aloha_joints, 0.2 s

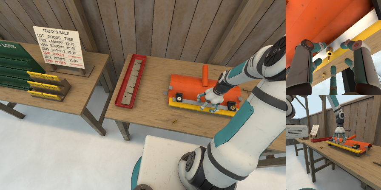R joints 17 24 124 0 32 167, 471 -124 99, 0 0 -100, -100 7 0, 72, tips 0 -44 146, 42 -13 146, 26 35 146, -26 35 147, -42 -13 146. Torso joints 751. Base. Camera 10 200 833, 52 10 -85, 20 -98 0
[0.296, 0.426, 2.157, 0.004, 0.559, 2.910, 0.45, 0.000, -0.044, 0.146, 0.042, -0.013, 0.146, 0.026, 0.035, 0.146, -0.026, 0.035, 0.147, -0.042, -0.013, 0.146, 0.751, 0.000, 0.000, 0.000]

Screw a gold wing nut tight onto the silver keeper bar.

[0.298, 0.418, 2.169, 0.004, 0.555, 2.908, 0.46, 0.000, -0.045, 0.146, 0.042, -0.013, 0.146, 0.026, 0.036, 0.146, -0.026, 0.036, 0.147, -0.041, -0.013, 0.146, 0.751, 0.000, 0.000, 0.000]
